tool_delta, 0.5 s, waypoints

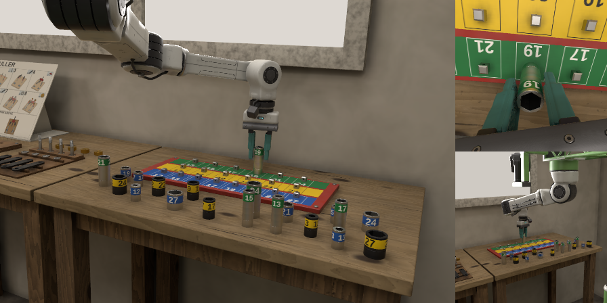R 101 300 1217, -1 100 0, -99 -1 17, 33. Base. Camera 356, 1 24 97, 100 -4 0

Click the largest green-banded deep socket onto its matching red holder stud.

R510498457500503502516 B500500500
